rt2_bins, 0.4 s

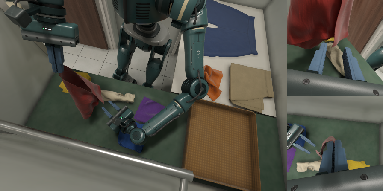R 501 -10 1196, 58 12 -81, 48 -85 22, 2. L 491 85 931, -25 -94 -25, -97 26 1, 30. Base. Camera 575 290 1530, -33 -13 -93, -48 88 5

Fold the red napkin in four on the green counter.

0 128 128 128 128 128 128 255 122 111 124 128 128 128 185 128 128 128
